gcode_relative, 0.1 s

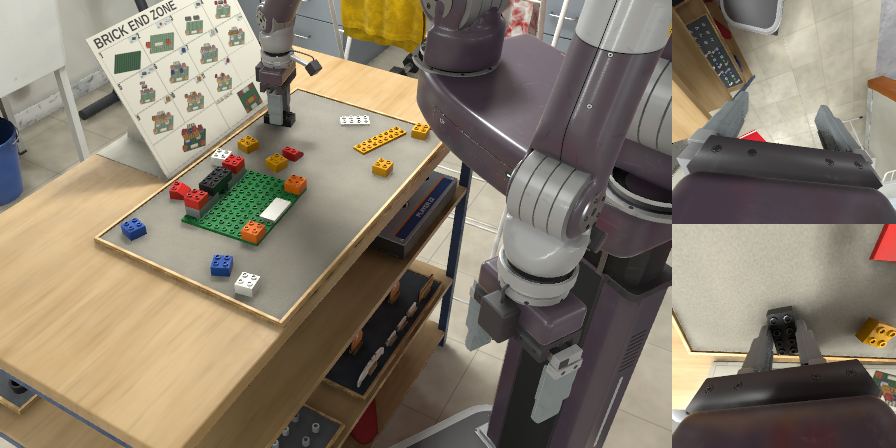R 131 -676 28, 0 1 -100, 72 69 1, 34. L 317 265 259, 0 0 -100, 0 100 0, 94. Base. Camera 713 592 832, -39 -68 -62, -87 49 1

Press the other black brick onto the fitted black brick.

T1 G91 G1 X0.0 Y0.0 Z0.0 A0.0 B0.0 C0.0 S31.2
